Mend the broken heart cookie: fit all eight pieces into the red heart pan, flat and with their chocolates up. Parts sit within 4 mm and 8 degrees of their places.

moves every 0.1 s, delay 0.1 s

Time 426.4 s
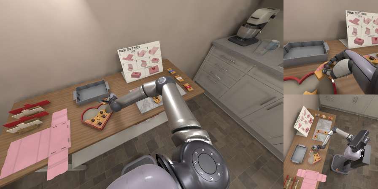C552 R431646352430570513518500598008t514525605i513554605m506537557r492535551e524578324

R465509481500490500500t500506499i501494499
R478508488t500507498i501493498m500500499r500500499
R489506493t500505499i501495499
Re499507499
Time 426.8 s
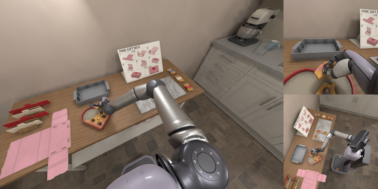C552 R420649346429570505507500600008t514525605i513554605m506537557r492535550e514581322

R498500498501499500500r500500501
Rm500500501
hold
hold
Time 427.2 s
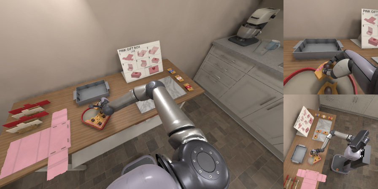C552 R419649345429570505506500600008t514525605i513554605m506537556r492535551e514582321

R500500499
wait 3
R501502499500497500500
R501506499501495500500
R502510499
R501513499
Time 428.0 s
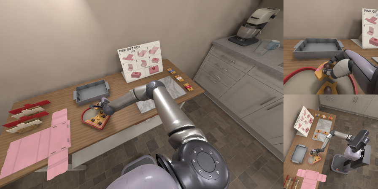C552 R419650345429570504505500600008t514525605i513554605m506537557r492535551e514583322

R501512499500499500500
R500510499
R500508499
R500507499
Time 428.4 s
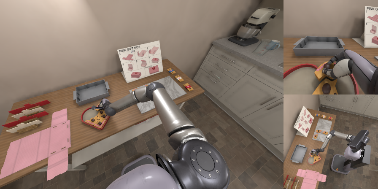C552 R420654345429570502502499600008t514525605i513554605m506537557r492535551e514585321

R499507499500499500500
R499506499
R499506499500499500500
R500505499500499500500
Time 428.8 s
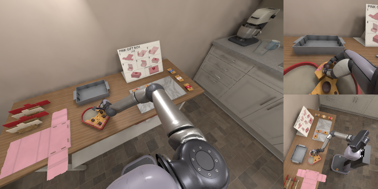C552 R420657345429570501501499600008t514525605i513554605m506537557r492535551e513587321

R500504499
R500503499
hold
hold
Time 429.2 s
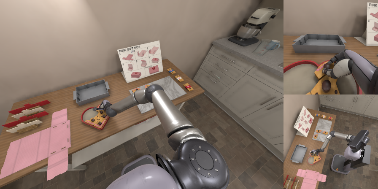C552 R420658345429570501500499600008t514525605i513554605m506537557r492535551e513588320

hold
Rt500503499i500497499
R500501500t499500500i500499500
Rt500498500i500502500
Rt500497500i500503500
R500500499t500496500i500504500
R500498499t499493500i500507500m500500501r500500501
R500494499t498493500i499508500m500500503r500499503
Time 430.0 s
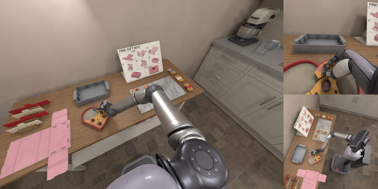C552 R420659345429570501500499600013t515522605i513556605m506537557r492535551e513588321

R499490499t498494499m500500504r500499503
R499484499t499498500i500501500r500499503
R500480499t499498500i500501500m499500502
R505476503500503500500t500499500
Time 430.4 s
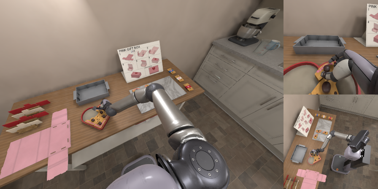C552 R420656345429570501500499600022t513515605i513563605m506537561r492534555e514586321

R512474508500507500500
R525475518500511500500
R536478527500515500500
R547483535500518500500e532488506
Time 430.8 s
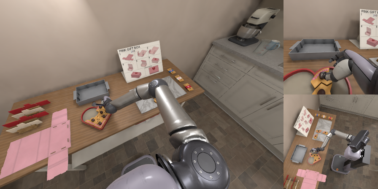C552 R423649348429570505506499600023t513515604i513564605m505537562r492534555e517581322

R554488540500520500500e535492504
R557492543500521500500e535495503
R559495545500521500500e533496502
R559497545500521499500e530497500
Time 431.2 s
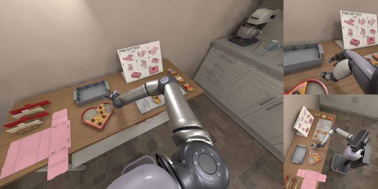C552 R441645362432570521529499596023t513515604i513564605m505537562r492534555e527578324

R559499544500521499500
R559499545500522499500
R559501545500522500500
R558501545500522500500
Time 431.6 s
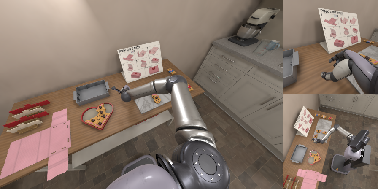C552 R460645377439571536550500586023t513515604i513564605m505537562r492534555e536577324

R558502545500522500500
R558503545500521500500e513506498
R557504543500521500500
R551505539500519500500
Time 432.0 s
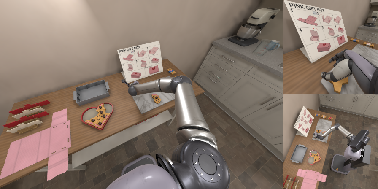C552 R479646392449571549569500572023t513515604i513564605m505537562r492534555e541577324

R542504532500516500500
R530504523500512500500
R520502515500508499500
hold
